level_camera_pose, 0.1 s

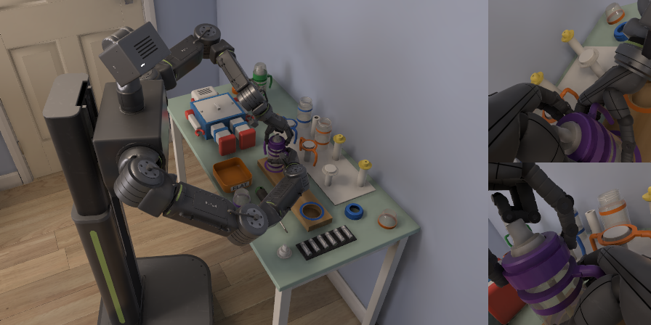R 120 1075 1224, -66 42 62, 69 0 73, 58, tips 13 5 105, 18 76 106, 3 75 106, -10 76 102, -23 78 91. L 120 1012 1225, -1 100 0, -100 -1 -4, 52, tips 11 -4 105, 20 -69 105, 5 -70 105, -8 -36 47, -19 -35 43. Base. Camera 1147, 0 67 74, 100 0 0
R530769556434542562569500573058t500500500i500500500m500500500r500500500l500500500 L530753556499600500400499496052t500500500i500500500m500500500r500500500l500500500 B500500500

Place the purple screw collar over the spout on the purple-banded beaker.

R530769556434542562569500573052t500502500i500496500m500495500r500496500l500493501 L530753555499600499410498456038t504471496i498515498m500514497r500501500
